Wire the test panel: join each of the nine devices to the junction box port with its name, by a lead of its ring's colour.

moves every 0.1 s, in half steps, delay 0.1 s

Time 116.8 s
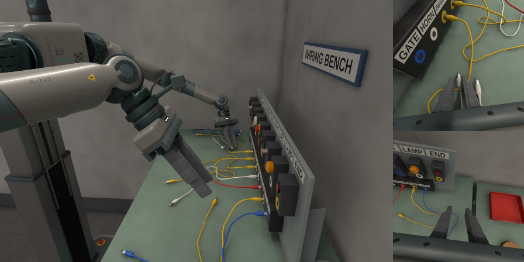C522 R501571352557582494489500401034e396517303 L543646543519581444405500468021e452557592

hold
L497502501502500501480
hold
hold
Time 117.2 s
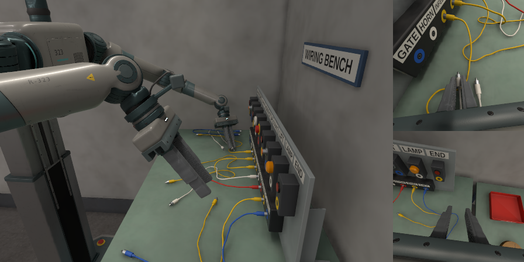C522 R501571352557582494489500401034e396517303 L543646543519581444405500468013e453557591

hold
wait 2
L493480500
L487456501501498498500
L487434501500486500500
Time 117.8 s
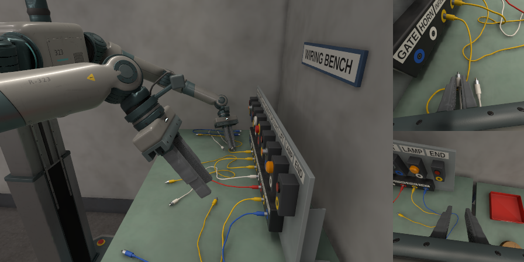C522 R502571352557582494489500401034e396517303 L542645543519581445405500468013e451555594

L490426501500472500500
L495426497498462499500
L500430493498456499500
L509434487498452499500
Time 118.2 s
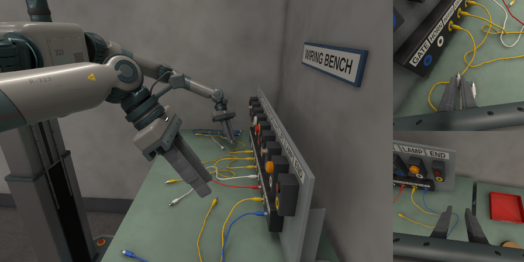C522 R501570352557582494489500401034e396517303 L541633543528581449412500452013e446547604

L515438481497452501500e499456521
L525448473497452501500
L532460466499452502500
L534476458499452502500
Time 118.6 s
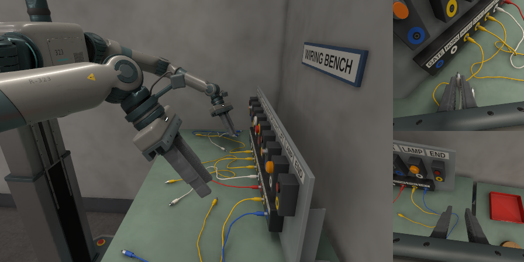C522 R501570352557582494489500401034e396517303 L545624540541581459429500430013e446541606

L532488451500450500500
L519500448500450500500
L504506446499450497500
L489512450499450497500
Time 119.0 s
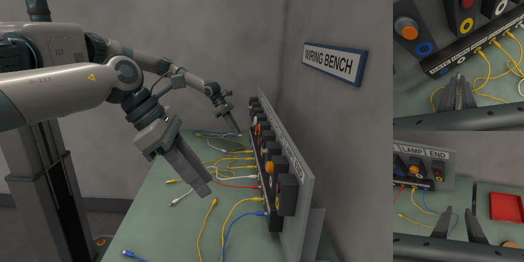C522 R502571352557582494489500401034e396517303 L549622531551582472452500412013e451545600

L483518453499450497500
L495524461498452499500
L511530469500456500500
L526532479500470500500
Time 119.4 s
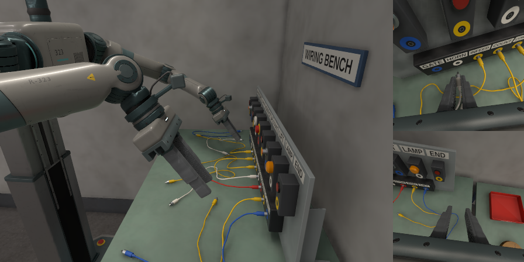C522 R501570352557582494489500401034e396517303 L548626524557581487479500402013e454554592

L532526487
L523516494
hold
hold
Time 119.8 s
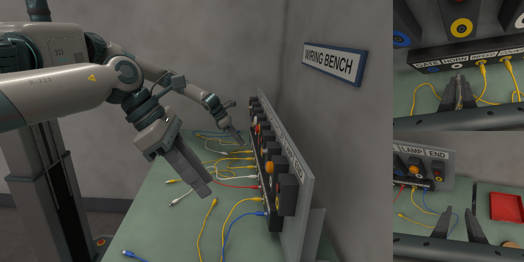C522 R502571352557582494489500401034e396517303 L553630521558581493489500401013e457558587

hold
L499498502
hold
L504498501
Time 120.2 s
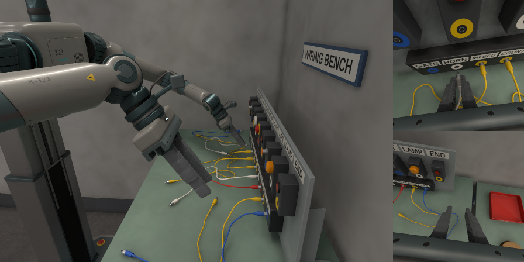C522 R501571352557582494489500401034e396517303 L553630521558581493488500401013e457558587

L513498499
L520498499
L522500500
L519500500
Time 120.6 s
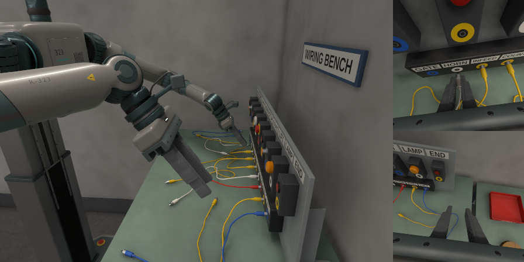C522 R501571352557582494489500401034e396517303 L556630521558581493488500401013e458558585

L517498499
L513496499
hold
hold
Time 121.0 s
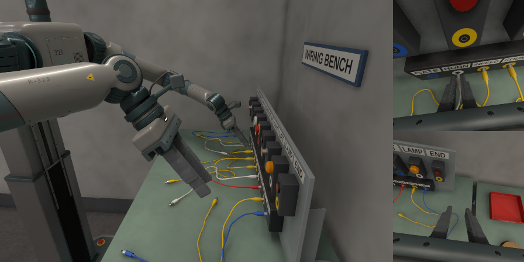C522 R501570352557582494489500401034e396517303 L558631521557582493488500401013e459558583

L507496500499498497500
hold
hold
L513496499
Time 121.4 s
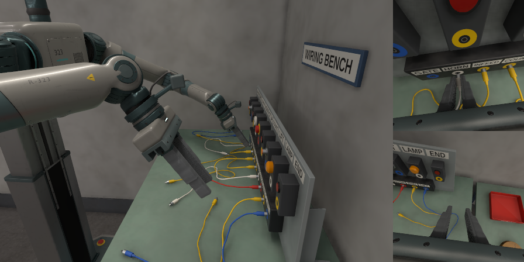C522 R501571352557582494489500401034e396517303 L558631521557582494489500401013e459558583

L520496499
L525496497
L530498498
L530498498e514496485
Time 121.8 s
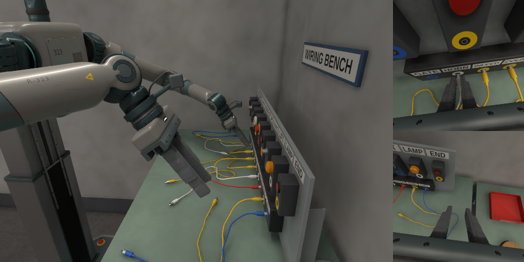C522 R501570352557582494489500401034e396517303 L559631520557582494489500401013e460558581

hold
L522496500
hold
hold
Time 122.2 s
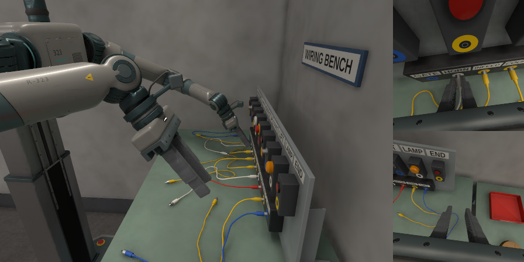C522 R501570352557582494489500401034e397517303 L559631520556583494489500401013e461556581

L509496501
L499496502
L496496502
hold
hold
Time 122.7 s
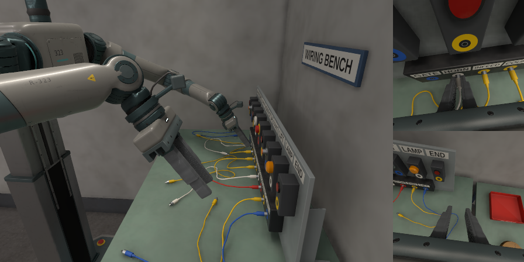C522 R502571352557582494489500401034e396517303 L559631520558582494489500401013e460557583

hold
hold
hold
L497496501501500498522
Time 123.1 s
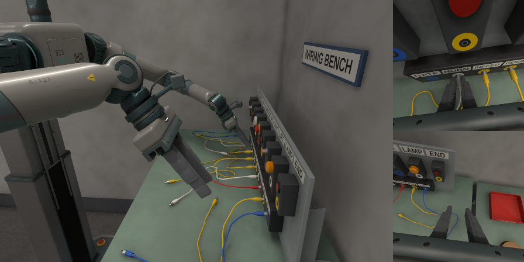C522 R502571352557582494489500401034e396517303 L559631520558581494489500401013e460557583

hold
hold
hold
L489488510
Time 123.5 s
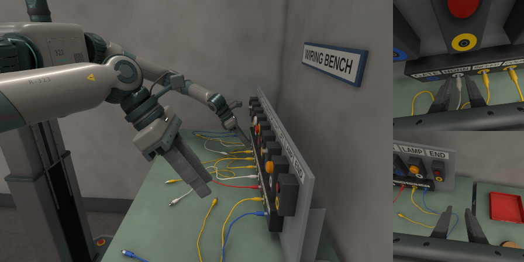C522 R501570352557582494489500401034e396517303 L559630520558581494489500401035e460557583

L473468523
L458452549498498499500
L452450581498494499500
L455460609500490500500
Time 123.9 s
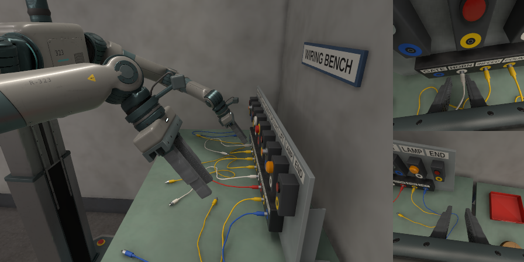C522 R502571352557582494489500401034e396517303 L554624527559581494490500400035e455554591

L463472626499488502500e447460575
L473486633499488502500e448460569
L483496637500488500500e448464562
L487508637500488500500e453472550
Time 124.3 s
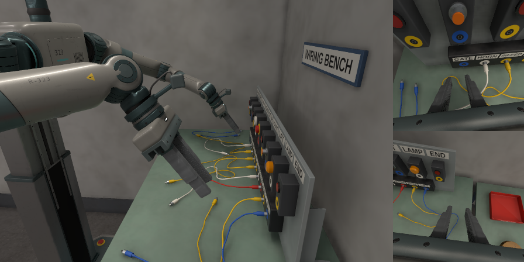C522 R501571352557582494489500401034e396517303 L549621549559581498497500400035e445547604

L493514639500486500500
L500522636500486500500
L509530632500488500500
L516540618500488500500
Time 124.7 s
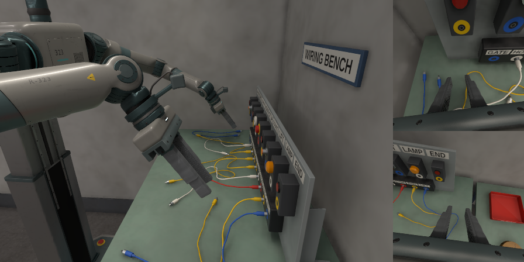C522 R501570352557582494489500401034e396517303 L549625573558581503505500400035e438544611

L526546600501490498500
L529546569501492498500
L529544543
L524532522
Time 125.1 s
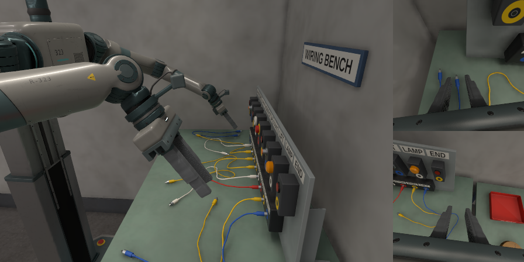C522 R502571352557582494489500401034e396517303 L554633587559581505510500400035e439546609

L513518509
hold
hold
hold
